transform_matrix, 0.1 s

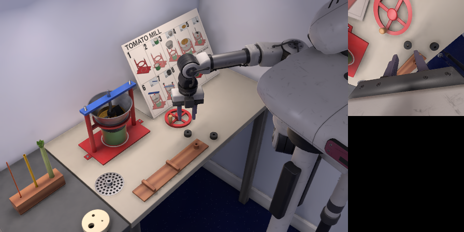R 644 70 917, 0 0 -100, -43 -90 0, 42. Base. Camera -165 674 1802, 62 -42 -66, -56 -83 0
matrix: 0.903 -0.430 0.005 0.644 -0.430 -0.903 0.001 0.070 0.004 -0.003 -1.000 0.917; gripper: 0.042
base: 0.000 0.000 0.000

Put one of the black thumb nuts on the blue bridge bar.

matrix: 0.931 -0.364 0.000 0.641 -0.364 -0.931 -0.006 0.064 0.003 0.006 -1.000 0.885
